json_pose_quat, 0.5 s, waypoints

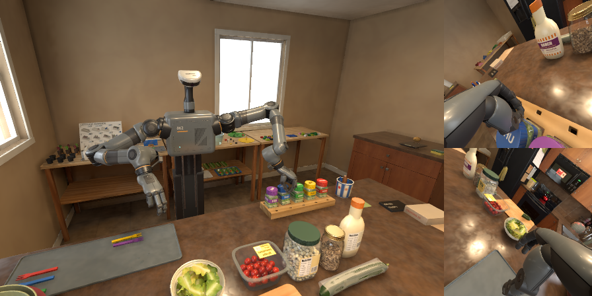R 522 -216 203, 1 1 -100, 94 35 1, 70, tips 17 3 124, 27 90 125, 6 90 125, -13 40 67. L 445 450 126, 1 0 -100, -50 -86 -1, 0, tips 20 -46 119, 24 -56 124, 6 -56 123, -14 -43 56. Base. Camera 1308 -194 701, -90 29 -32, 30 95 1
{"right": {"position": [0.522, -0.216, 0.203], "rotation": [0.000, -0.569, -0.822, -0.005], "gripper": 0.070, "thumb": [0.017, 0.003, 0.124], "index": [0.027, 0.090, 0.125], "middle": [0.006, 0.090, 0.125], "ring": [-0.013, 0.040, 0.067]}, "left": {"position": [0.445, 0.450, 0.126], "rotation": [0.003, -0.966, 0.260, -0.006], "gripper": 0.000, "thumb": [0.020, -0.046, 0.119], "index": [0.024, -0.056, 0.124], "middle": [0.006, -0.056, 0.123], "ring": [-0.014, -0.043, 0.056]}, "base": [0.000, 0.000, 0.000]}

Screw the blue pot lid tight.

{"right": {"position": [0.520, -0.217, 0.203], "rotation": [0.000, -0.569, -0.822, -0.006], "index": [0.028, 0.089, 0.125], "middle": [0.006, 0.091, 0.125]}, "left": {"position": [0.437, 0.446, 0.123], "rotation": [0.000, -0.917, 0.398, -0.007], "thumb": [0.019, -0.051, 0.117], "index": [0.023, -0.046, 0.121], "middle": [0.006, -0.048, 0.120], "ring": [-0.013, -0.043, 0.056]}}
